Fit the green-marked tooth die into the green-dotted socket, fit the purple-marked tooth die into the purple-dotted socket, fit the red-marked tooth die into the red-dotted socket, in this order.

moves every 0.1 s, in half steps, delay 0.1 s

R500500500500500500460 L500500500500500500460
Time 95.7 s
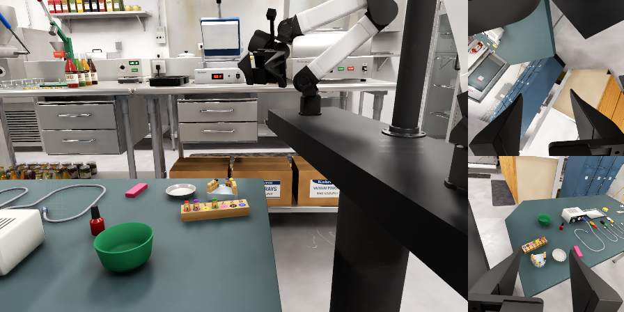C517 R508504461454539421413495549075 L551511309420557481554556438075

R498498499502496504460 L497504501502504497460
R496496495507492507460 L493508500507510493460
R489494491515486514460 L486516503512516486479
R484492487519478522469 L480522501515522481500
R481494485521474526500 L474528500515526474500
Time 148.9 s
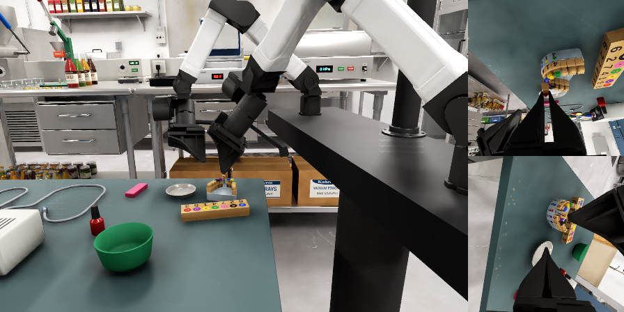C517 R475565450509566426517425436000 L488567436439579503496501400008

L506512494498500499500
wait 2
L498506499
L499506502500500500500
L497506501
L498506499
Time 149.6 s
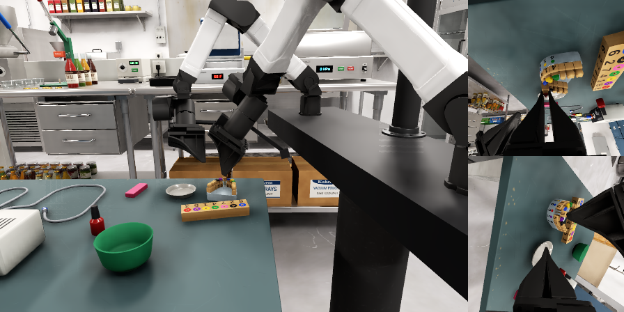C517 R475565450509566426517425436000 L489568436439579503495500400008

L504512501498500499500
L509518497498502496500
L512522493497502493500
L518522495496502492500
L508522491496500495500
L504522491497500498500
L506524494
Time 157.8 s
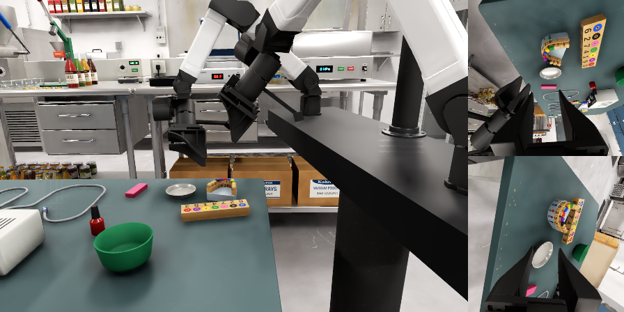C517 R475565450510567426517426435040 L496545435440579506493502400040

hold
hold
hold
hold
hold
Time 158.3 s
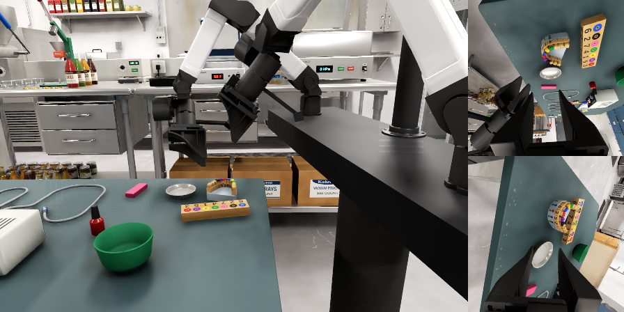C517 R475565450510567426517426435040 L496545435440579506493502400040

done
